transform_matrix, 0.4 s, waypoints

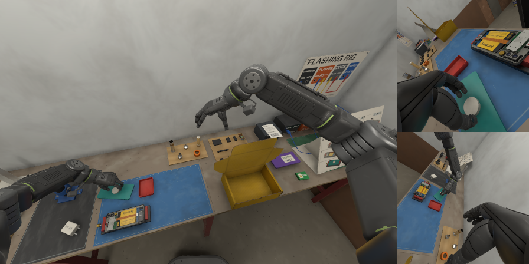R 508 -56 1143, 0 0 -100, 17 99 0, 81, tips 13 -10 103, 18 89 104, 3 90 105, -11 90 102, -24 88 86. L 442 401 793, 0 0 -100, -11 99 0, 41, tips 13 -12 104, 20 -66 105, 5 -66 105, -8 -34 56, -18 -32 50. Base. Camera 134 0 1506, 69 -1 -72, -2 -100 0
right matrix: -0.986 0.169 0.002 0.508 0.169 0.986 -0.001 -0.056 -0.002 -0.001 -1.000 1.143; gripper: 0.081; thumb: 0.013 -0.010 0.103; index: 0.018 0.089 0.104; middle: 0.003 0.090 0.105; ring: -0.011 0.090 0.102; little: -0.024 0.088 0.086
left matrix: -0.994 -0.112 0.004 0.442 -0.112 0.994 0.000 0.401 -0.004 -0.001 -1.000 0.793; gripper: 0.041; thumb: 0.013 -0.012 0.104; index: 0.020 -0.066 0.105; middle: 0.005 -0.066 0.105; ring: -0.008 -0.034 0.056; little: -0.018 -0.032 0.050
base: 0.000 0.000 0.000

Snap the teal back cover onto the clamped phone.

right matrix: -0.986 0.169 0.003 0.508 0.169 0.986 0.000 -0.056 -0.003 0.000 -1.000 1.143
left matrix: -0.993 -0.115 0.009 0.441 -0.115 0.993 0.002 0.401 -0.009 0.001 -1.000 0.779; ring: -0.009 -0.034 0.055
